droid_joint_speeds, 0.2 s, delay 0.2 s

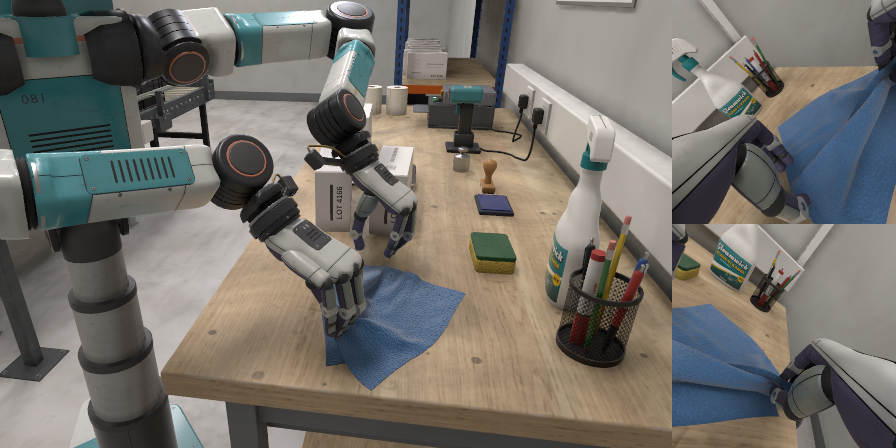R joints 81 4 -96 93 -145 67 -106, 514 195 954, 12 6 -99, 88 44 14, 0, tips 22 42 121, 21 57 122, 4 55 123, -12 56 119, -28 57 107. L joints -30 95 10 132 40 -63 89, 407 366 952, 0 -5 -100, -89 -45 2, 36, tips 18 -4 122, 21 -55 121, 4 -55 123, -13 -56 119, -28 -57 107. Torso joints 442. Camera 919 -109 1319, -73 54 -42, 59 81 0

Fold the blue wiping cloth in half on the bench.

[0.00, 0.01, 0.00, -0.01, 0.00, -0.01, 0.00, 1.00, 0.000, 0.000, 0.000, 0.000, 0.000, 0.000, 0.000, 0.000, 0.000, 0.000, 0.000, 0.000, 0.000, 0.000, 0.000, -0.07, 0.10, 0.03, -0.02, 0.01, 0.07, 0.08, 0.62, 0.000, 0.000, 0.000, 0.000, 0.000, 0.000, 0.000, 0.000, 0.000, 0.000, 0.000, 0.000, 0.000, 0.000, 0.000, 0.000]
